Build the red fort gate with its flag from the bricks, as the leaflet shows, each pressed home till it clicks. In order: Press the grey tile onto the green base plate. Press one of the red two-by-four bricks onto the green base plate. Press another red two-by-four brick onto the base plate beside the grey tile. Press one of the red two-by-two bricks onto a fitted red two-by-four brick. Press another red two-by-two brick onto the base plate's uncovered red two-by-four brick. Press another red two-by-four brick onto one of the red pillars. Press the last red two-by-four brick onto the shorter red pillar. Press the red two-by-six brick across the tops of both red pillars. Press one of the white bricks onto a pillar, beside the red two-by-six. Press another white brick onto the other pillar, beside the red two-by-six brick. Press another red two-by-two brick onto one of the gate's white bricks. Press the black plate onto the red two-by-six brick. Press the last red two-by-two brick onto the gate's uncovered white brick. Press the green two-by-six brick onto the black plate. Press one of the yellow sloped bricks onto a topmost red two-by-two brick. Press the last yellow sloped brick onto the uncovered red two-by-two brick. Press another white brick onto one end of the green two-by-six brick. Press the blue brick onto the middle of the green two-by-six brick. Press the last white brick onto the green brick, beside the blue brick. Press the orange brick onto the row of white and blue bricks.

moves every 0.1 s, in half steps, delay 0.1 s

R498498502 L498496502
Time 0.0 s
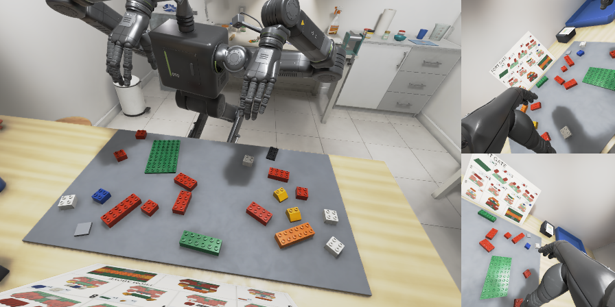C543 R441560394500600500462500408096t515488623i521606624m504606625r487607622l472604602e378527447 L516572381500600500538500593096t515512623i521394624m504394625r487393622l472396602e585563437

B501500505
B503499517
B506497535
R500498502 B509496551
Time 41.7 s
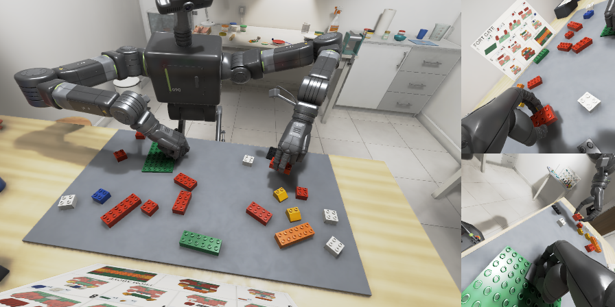C543 R458628384497600499600503508000t518547600i519557605m507544564r490541557l479540552e361579402 L543613367500600500544500590027t515473624i524432625m506431625r490457556l478458551e588556457

Rt499496507i499502503m500499511r500499509l501498508
R492516501
R492508501l500499506
R494500501t500493506i501497498
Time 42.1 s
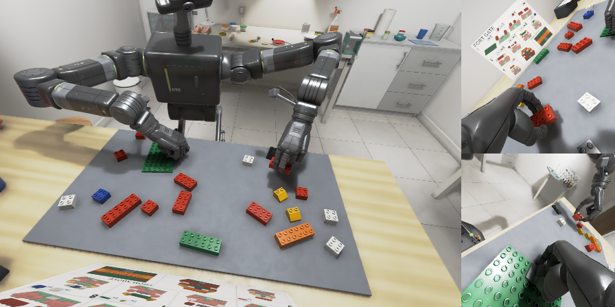C543 R457628384497600499600503508000t518548600i518560609m507543573r491540565l479539559e361579402 L543613366500600500544500590027t515473624i524432625m506431625r490457556l478458551e588556457

R496494501t501501501i503487493m500501498r500500498l500501498
R495484503t501499501i502490494m500500498r500500498l500500499
R497470504t499490505i499502498m500500499r499500500
R499462504t497479505i498515501m499500502l500500501
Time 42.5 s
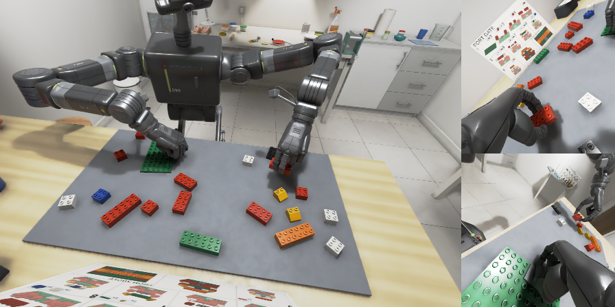C543 R457626384496600500600504508000t518545602i519556607m507543572r490540564l479539558e360579402 L543613366500600500544500590027t515473624i524432625m506431625r490457556l478458551e588557457

R500468502t497475504i497519502r500500502
R498474502t499482501e504484501
R498476502i499506500e500484502
R498480502
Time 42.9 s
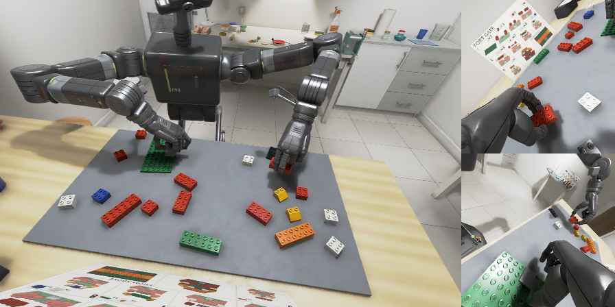C543 R457620384496600500600504509024t516520607i516574608m506543574r490540566l478539559e361576402 L543613366500600500544500590027t515473624i524432625m506431625r490457556l478458551e588557457

hold
hold
hold
Ri500501502m500500501
Rt501495508i500507510m500501512
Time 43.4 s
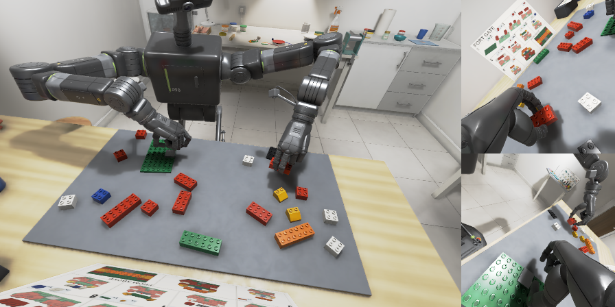C543 R457619384496600499600504509026t516518607i516575608m506543574r490540566l478539559e361574402 L543613366500600500544500590027t515473624i524432625m506431625r490457556l478458551e588556457

Rt502485515i502519516m499509531
Rt501476515i504525513m499538546
Rt498476507i507519505m501559535
Rt498485501m502544516
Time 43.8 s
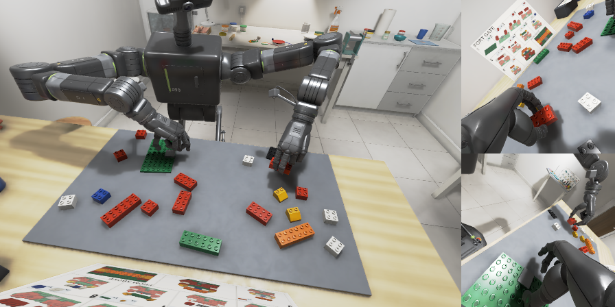C543 R457619384496600499600504509071t518498624i519601625m504567619r490540566l478539559e361574402 L543613366500600500544500590027t515473624i524432625m506431625r490457556l478458551e588556457

Rt498494499i503503499m502527501
hold
hold
R501490494t500505501i500495500m500492500 L487496506498498500500
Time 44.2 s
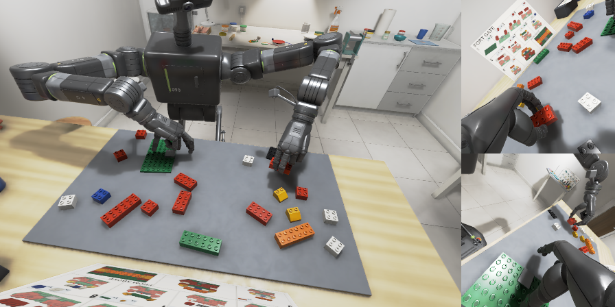C543 R457619384496600500600504509096t515488623i523604625m507606625r490540566l478539559e361574402 L543613366500600500544500590027t515473624i524432625m506431625r490457556l478458551e588556457

R504484486500502498500t500511501i501489500m500487500 L470494512498496500500
R508478473500506498500t500514501m500487500 L445490520500492498500
R511476463500508498500t500512500i500494498m500488500 L425490528500490498500
R513478451500508500500t500511500i500493499m500488500 L406488533500488500500
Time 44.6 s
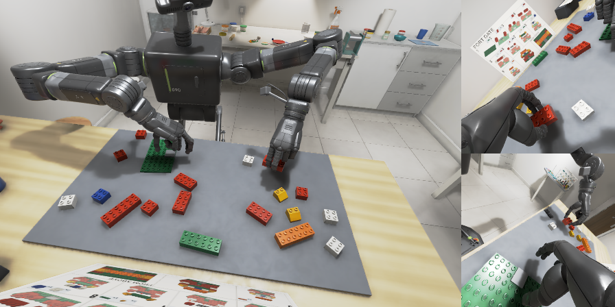C543 R458616380497600500600503506076t515501625i524592626m507592625r490540566l478539559e362573402 L536612369501600500541500591027t515473624i524432625m506431625r490457556l478458551e587553457

R516482448500508500500t500512500i500488500m500488500 L398490536500486500500
R518486446498510498500t500511500i500487500m500494500e532492486 L394488537500484500500
R518490446498512498500t500504500i500494500m500495500e532492488 L394488537500484502500
R516494446498510498500t500502500i500496500m500497500e534496489 L395490540500484502500e435432460
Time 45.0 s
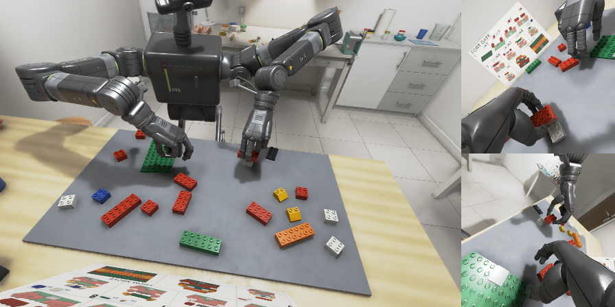C543 R462613369498600500600502500049t515515625i524579625m507580625r490540566l478539559e368572399 L516610376501600500532500595027t515473624i524432625m506431625r490457556l478458551e578539453

R518496446498510498500t500501500m500499500 L395490540500486502500e443456449
R518500446498510498500t501514498i499493499m500494499r500500498l501500499 L393492539502484500500e449480434
R518500444498510500500t500501500i500500501m500499500r499500500l500500501 L394494535502484502500e448494424
R518504446500510500500t499498500i500501500r500500501l500500501 L396496536500484502500e439496419
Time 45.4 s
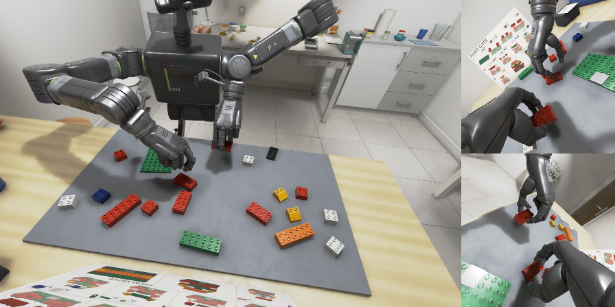C543 R465612358499600500600501493037t516522624i523574625m507575625r490540565l479539559e375572397 L495609384501600500522500598027t515473624i524432625m506431625r490457556l478458551e566529443

R517504450500510498500r500500501 L400496536500486502500e435500418
R511504463498508498500 L423496529500490500500e452516426
R505502477 L449498519500494500500e475538434
R504502484498504500500 L468500512500496502500e495560437
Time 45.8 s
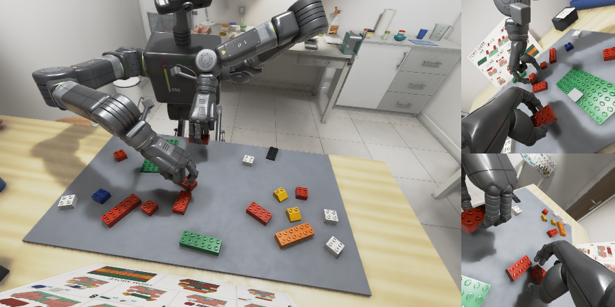C543 R468614348499600500599501487044t515517624i523576625m507576625r490540566l478539560e382573394 L477609390501600500513500599027t515473624i524432625m506431625r490457556l478458551e554529428

R508500487 L470502512500496502500e499594419
R506500487500504500500 L474500510500496500500e503626409
R504502486 L485500506502496500500e497608433
R504500486500502500500 Le500554472
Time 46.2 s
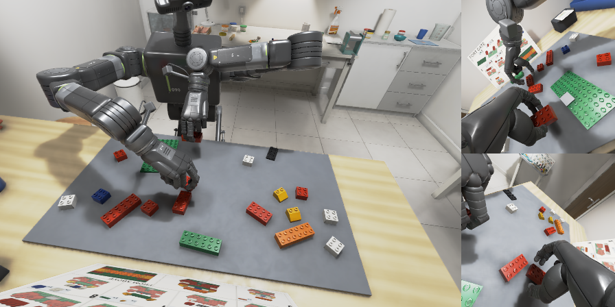C543 R469614345499600500599501484044t515517624i523576625m507576625r490540566l478539560e385573394 L472609392501600500510500599027t515473624i524432625m506431625r490457556l478458551e553546412

R503498494
hold
hold
L498498502
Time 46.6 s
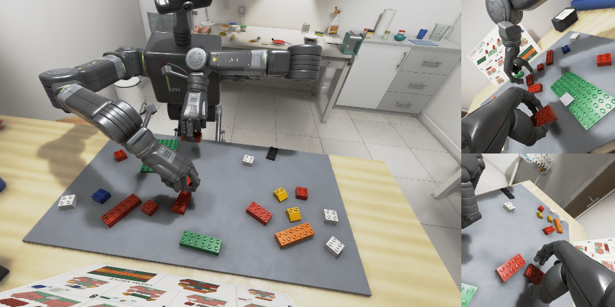C543 R470614343499600500599501484044t515517624i523576625m507576625r490540566l478539560e387573393 L472609392500600500510500600027t515473624i524432625m506431625r490457556l478458551e553553409

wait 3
L502498502
L506496499498498500500
L511496495
L517494492500496500500e516494514
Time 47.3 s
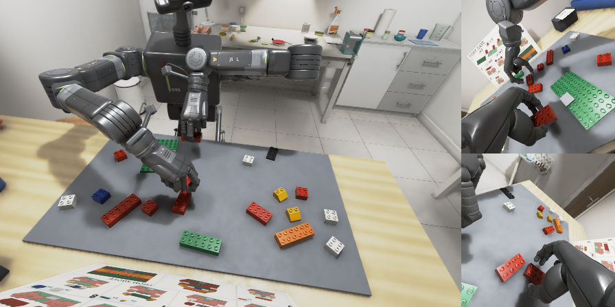C543 R470615343499600500599501484044t515517624i523576625m507576625r490540566l478539560e387573393 L472609392500600500510500600027t515473624i524432625m506431625r490457556l478458551e553553409

L525492492500496500500e525492522
L532490486500494500500e531492527
L540488486500492500500e534490533
L547486482500490500500e536482542
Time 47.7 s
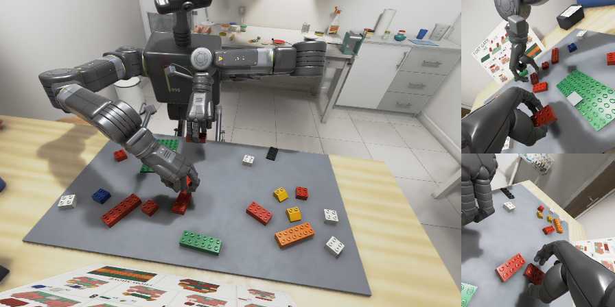C543 R470615343499600500599501484044t515517624i523576625m507576625r490540566l478539560e387573393 L477608390500600500507500600027t515473624i524432625m506431625r490457556l478458551e558551413

L555482482500488500500e540482548
L561478480500486500500e541484552
L565476481500486500500e543488555
L569474484498486500500e538488558
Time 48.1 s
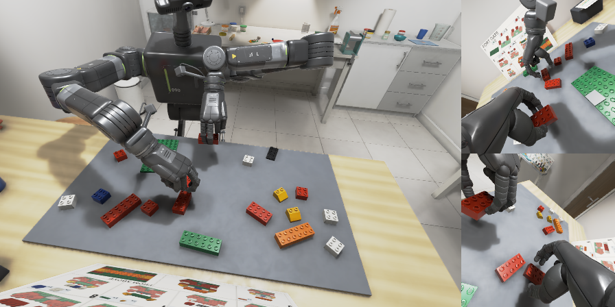C543 R470615343499600500599501484044t515517624i523576625m507576625r490540566l478539560e386574393 L488605385500600500498500600027t515473624i524432625m506431625r490457556l478458551e566548422

L572474488498484498500e538486562
L574474492500484498500e533486563
L576470493500482500500e533490565
L579468497500482500500e531494565
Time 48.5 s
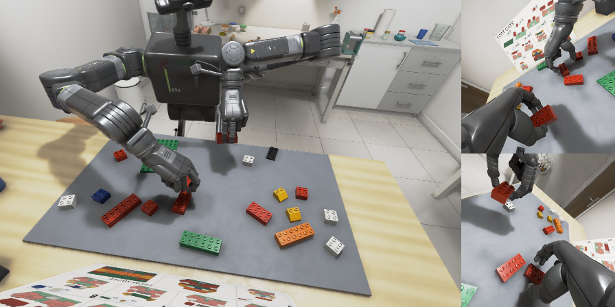C543 R470615343499600500599501484044t515517624i523576625m507576625r490540566l478539560e387574393 L503600382500600500488500599027t515473624i524432625m506431625r490457556l478458551e574546435

L581470501500482500500e529498567
L580472505500482498500e525500564
L579476509500482498500e521504562
L579476513500482498500e521508562
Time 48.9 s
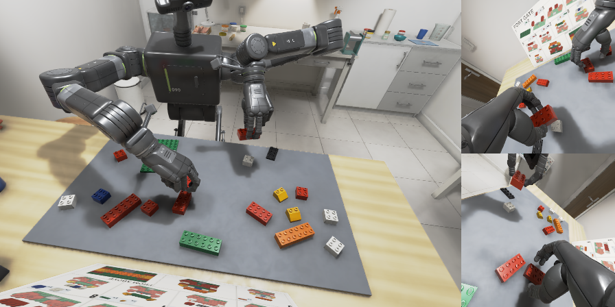C543 R470615343499600500599501484044t515517624i523576625m507576625r490540566l478539560e387574393 L519595382500600500476500597027t515473624i524432625m506431625r490457556l478458551e580545449

L576478517498482498500e520510559
L574484521500482498500e520516555
L569488524500484500500e518520555
L565494525500486500500e517524553
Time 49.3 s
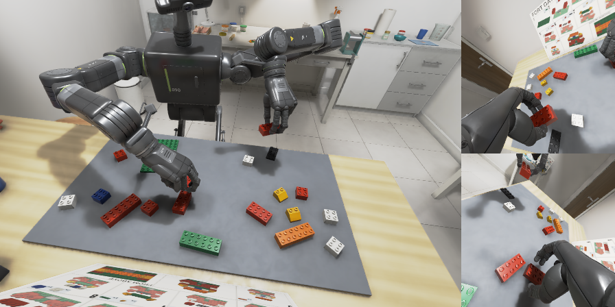C543 R470614343499600500599501484044t515517624i523576625m507576625r490540566l478539560e386574393 L535591384500600500464500593027t515473624i524432625m506431625r490457556l478458551e585548461

L559500527500490498500e515526549
L553506526500492498500e514530542
L545512525500494498500e513532538
L535518523e511532534
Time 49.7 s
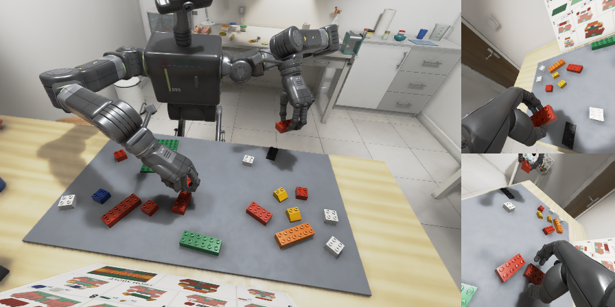C543 R470615343499600500599501484044t515517624i523576625m507576625r490540566l478539560e386574393 L548591389500600500457500590027t515473624i524432625m506431625r490457556l478458551e589554471

L523528520500502498500e510536528
L506538513500510500500e514552514
L489540505500518500500e520584487
L482528497500516498500e520602458
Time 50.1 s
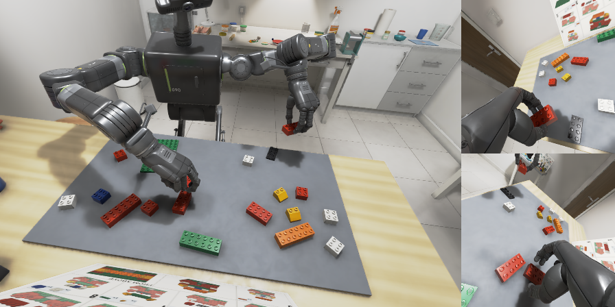C543 R470615343499600500599501484044t515517624i523576625m507576625r490540566l478539560e386574393 L554597392500600500458500591027t515473624i524432625m506431625r490457556l478458551e591563477

L486516498500510498500
L492508501500506500500e503574462
L488502500500506500500e502552470
L480504497500510500500e499528476
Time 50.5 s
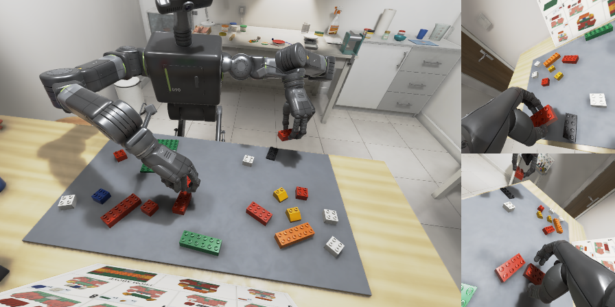C543 R470615343499600500599501484044t515517624i523576625m507576625r490540566l478539560e386574393 L551602392500600500466500594027t515473624i524432625m506431625r490457556l478458551e594580469

L475504494500514498500e501508482
L467512493500518500500e497510479
L461510488500520500500e498512473
L456510486500522500500e496508469
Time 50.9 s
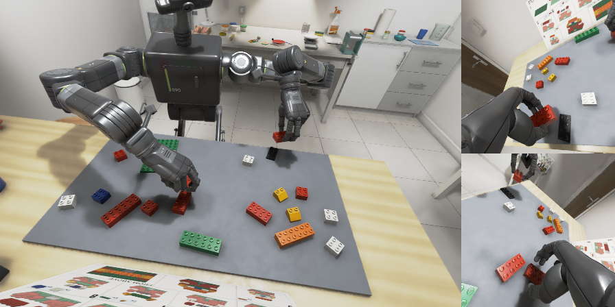C543 R470615343499600500599501484044t515517624i523576625m507576625r490540566l478539560e386574393 L547604390500600500475500597027t515473624i524432625m506431625r490457556l478458551e594585465

L453506487500524500500e496506469
L449504489500524502500e495504467
L449500489500524502500e495502467
L449498489498526500500e493496467
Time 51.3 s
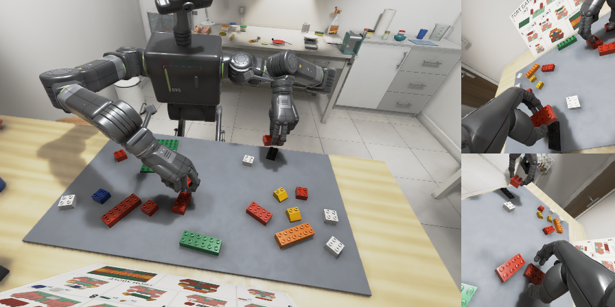C543 R470615343499600500599501484044t515517624i523576625m507576625r490540566l478539560e386574393 L538606388500600500491500600027t515473624i524432625m506431625r490457556l478458551e593586458

L449496489498526500500e491490466
L449496491500526500500e494492469
L452494493500524500500e492488471
L456494496500522500500e493486475
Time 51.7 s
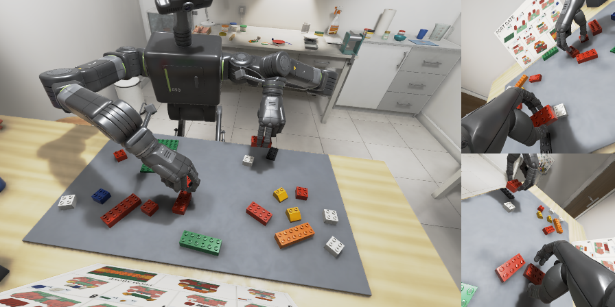C543 R470614343499600500599501484044t515517624i523576625m507576625r490540566l478539560e386574393 L527606385500600500509500600027t515473624i524432625m506431625r490457556l478458551e591585451

L460492496500522502500e493486479
L462492497500520502500e491484479
L466492497500518500500e496486483
L470492500500516500500e492484483
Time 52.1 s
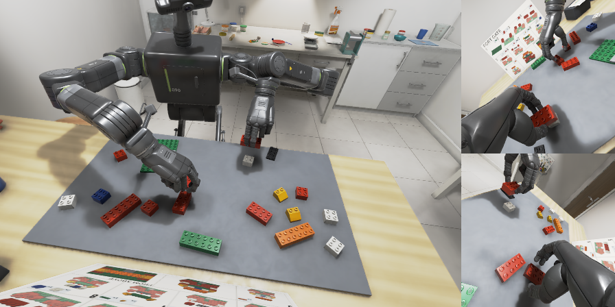C543 R470615343499600500599501484044t515517624i523576625m507576625r490540566l478539560e386574393 L519605384500600500524500597027t515473624i524432625m506431625r490457556l478458551e589582446

L474494500500514500500e496488487
L478494499498512500500e497488492
L482494499500510500500e499490494
L486494502500508500500e497492493
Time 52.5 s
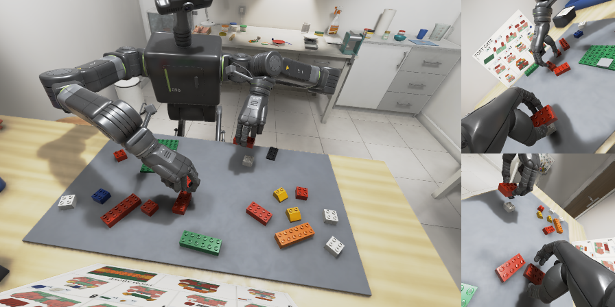C543 R470615343499600500599501484044t515517624i523576625m507576625r490540566l478539560e386574393 L514604383500600500534500594027t515473624i524432625m506431625r490457556l478458551e588579443

L490494503e499496496
L493498503500502500500e498496498
L496496501
hold
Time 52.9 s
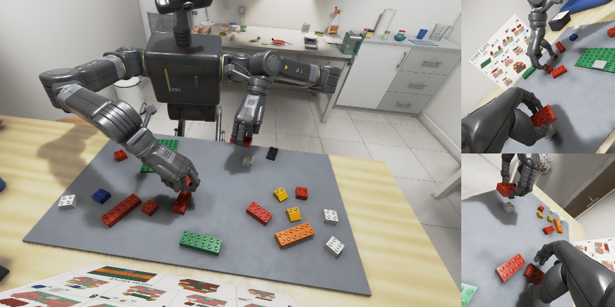C543 R470614343499600500599501484044t515517624i523576625m507576625r490540566l478539560e386573393 L512603383500600500537500593027t515473624i524432625m506431625r490457556l478458551e588578442

hold
R498498500 L496498501
R502500488498504498500 L487498504
R505504477498506498500 L475496508500496500500
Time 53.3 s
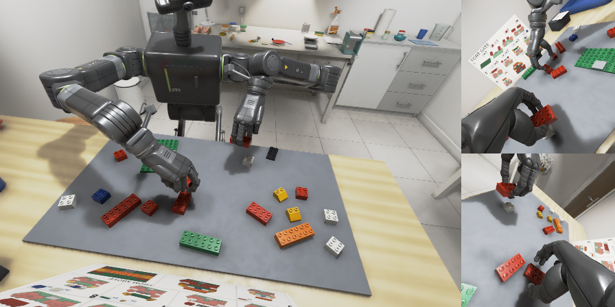C543 R470615343499600500599501484044t515517624i523576625m507576625r490540566l478539560e387574393 L512603383500600500537500593027t515473624i524432625m506431625r490457556l478458551e588577442

R508506471500506498500 L452496513500492500500
R510504473500506500500 L433496517498488500500
R505502482 L418496523500486500500
L411496526500486500500
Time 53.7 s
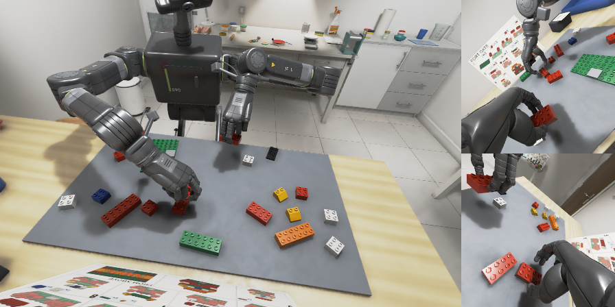C543 R472616337500600500598500479044t515517624i523576625m507576625r490540566l478539560e391575392 L502603386500600500532500595027t515473624i524432625m506431625r490457556l478458551e584576434

L406500525500486500500e426466409
L406502525500484500500
L406504525500484500500
L408506525500484500500
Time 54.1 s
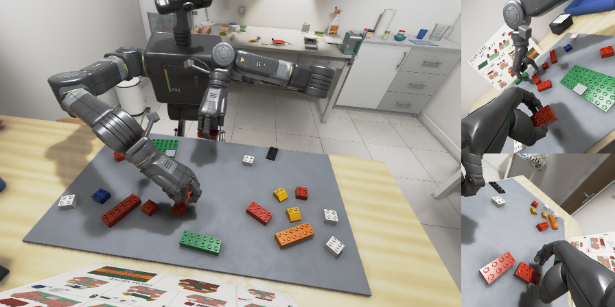C543 R472616336500600500598500479044t515517624i523576625m507576625r490540566l478539560e392575392 L484604391500600500521500598027t515473624i524432625m506431625r490457556l478458551e570569417

L406510525500484500500
L405514527500484500500e383456443
L408518525500484500500e383448459
L408524525500484500500e379448471
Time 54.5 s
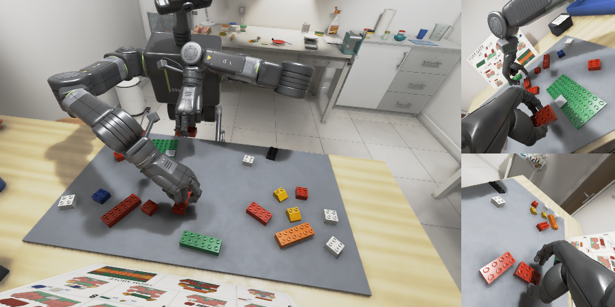C543 R472616336500600500598500479044t515517624i523576625m507576625r490540566l478539560e392575392 L465607396500600500511500599027t515473624i524432625m506431625r490457556l478458551e547563402

L414530524500484500500e388458478
L424534521498486502500e397480483
L445542516500490502500e423504485
L464540511500494500500e443518488
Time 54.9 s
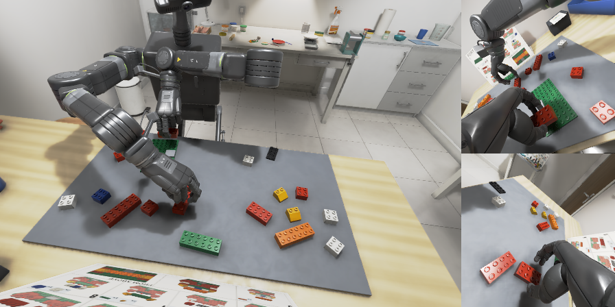C543 R472616337500600500598500479044t515517624i523576625m507576625r490540566l478539560e392575392 L448613401500600500500500600027t515473624i524432625m506431625r490457556l478458551e523554398

L483528506500496500500
L493508503
hold
hold
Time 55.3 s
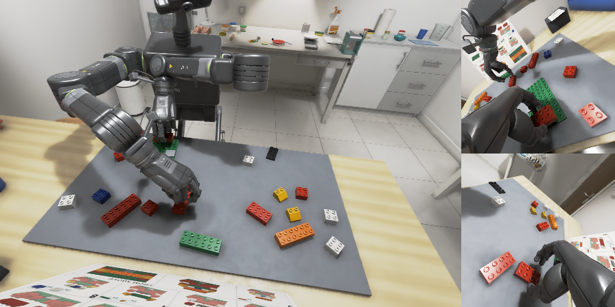C543 R472616336500600500598500479044t515517624i523576625m507576625r490540566l478539560e392575392 L445618401500600500497500600027t515473624i524432625m506431625r490457556l478458551e515556396

hold
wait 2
R502498502 L502498500
hold
hold
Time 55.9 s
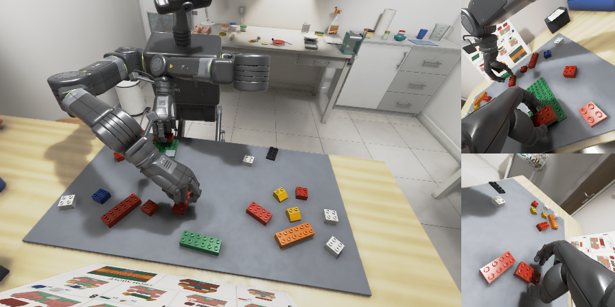C543 R472616336500600500598500479044t515517624i523576625m507576625r490540566l478539560e392575392 L445618401500600500498500600027t515473624i524432625m506431625r490457556l478458551e516556396

hold
R502508502 L499504504500502500500
R502518502 L497508506
R502526502 L497510504
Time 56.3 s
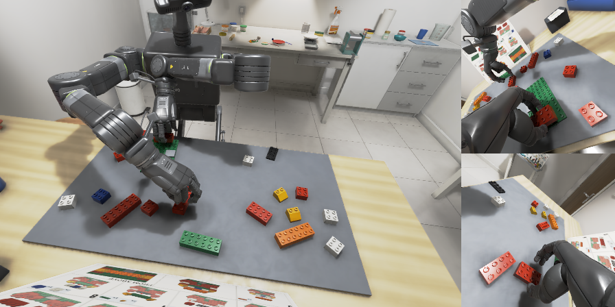C543 R472617336500600500598500479044t515517624i523576625m507576625r490540566l478539560e392575392 L445619402500600500498500600027t515473624i524432625m506431625r490457556l478458551e516557396

R500524502t500503500i500498500m500498500 L498508502t501479494i499512497m500510497
R500520502t500506500i500493500m500495500 L500510502t503466486i498519494m500516493r500500501l500501501
R500512502i500491500 L500512502t504460481i497522492m499520491
R500504502t500504500i500496500m500495500 L502516502t505459481i497522492m499520491
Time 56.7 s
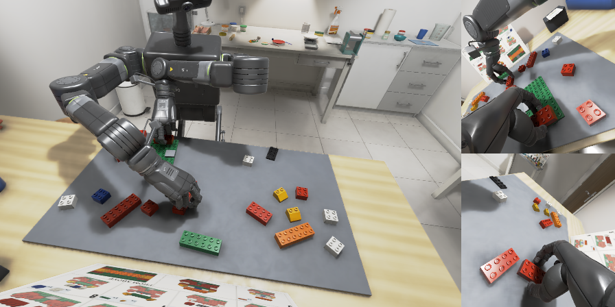C543 R472622336500600500598500479036t515521624i524571625m507573625r490540566l478539560e392578392 L445621402500600500499500600025t514473624i524433625m506432624r490457556l478459551e515558395

Rt500504500i500497500m500495500 L502522502r500500499l501499499
Rt500504500 L502526502t507458480
Rt501500500i500501500m499500500 L502530502m499520492
Rt502515496i499494498m499494497r500500498l501500499 L502530502
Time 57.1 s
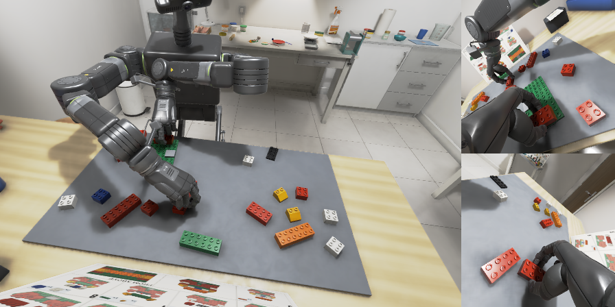C543 R472623337500600500598500479029t515524625i524568625m507568625r490540566l478539560e392579392 L445621402499600499498501600025t514472624i523433625m506432624r490457556l478458551e515559395

R500496500t503529490i498487496m499487495r500500497l501500497
R500478498t503532488i498484495m500485494r500500497
R500458500r500500497l501500497
R500446500t502529490r500500497e504468503
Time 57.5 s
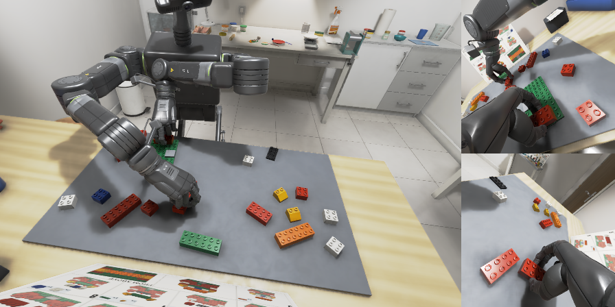C543 R472621336500600500598500479026t515527624i523568625m506567624r490540563l479539557e393579392 L445621401499600499498501600025t514473624i523433624m505433624r490457556l478458551e515559395

R498450500t502526491i499485496m499486495r500500497l500500498e504468503
R498466500t501524492i499487497m499488496r500500497l500500498
Rt501521494i499489498m500490497l500500498
Rt501518495i499491498m500491497r500501497l500501498
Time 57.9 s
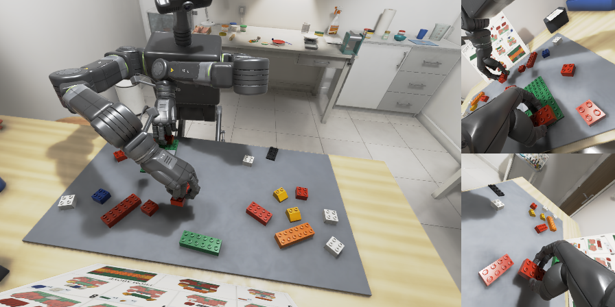C543 R472613337500600500598500479026t515526624i524567625m506568625r490540560l479539554e393573392 L445621401499600499498501600025t514473624i523433624m505433624r490457556l478458551e515559395

Rt501515496i499492498m500493498l500501498
Rt501512497i499494498m499494498
Rt501511497r500501499l500501499
Rl500501499
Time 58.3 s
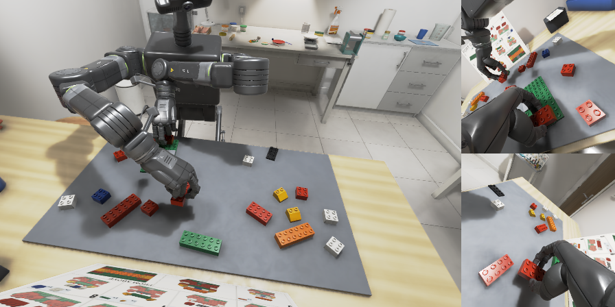C543 R472613337500600500598500479027t515526624i524567625m506568625r490541557l479541552e393573392 L445621401499600499498501600025t514473624i523433624m505433624r490457556l478458551e515559395

R498498498t501515496i499493498m500493497r499501499
Rt502518495i499491498m500491497r499501499
Rt502521494i499490497r500502499
Rm500490497
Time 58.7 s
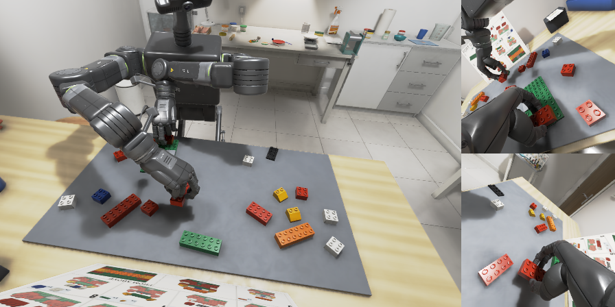C543 R472613336500600500598500479026t515526624i523567625m506567625r490542556l478541551e393573392 L445621401499600499498501600025t514473624i523433624m505433624r490457556l478458551e515559395

Rt502522494i499489498
Rt502521494
L502532502
Rt501517495i499491497m499491497 L502536502504500499500
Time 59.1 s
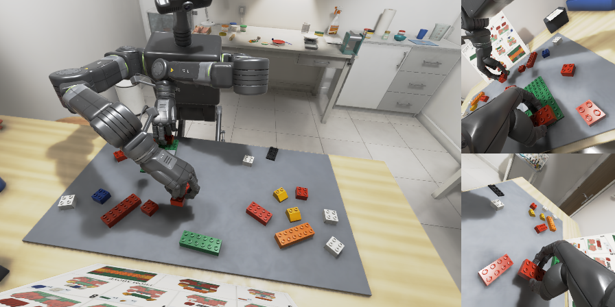C543 R472613336500600500598500479026t515526624i524567626m507567625r490543556l478541551e394573392 L445621401499600499498501600025t514473624i523433624m505433624r490457556l478458551e515559395

Rt501515497i499492498m499493498 L502538500508500497500
Rt501513497i499493498 L502538500512500498500
Rt501513497i499494498
Rt501512497m500494498 L501538504498502498500
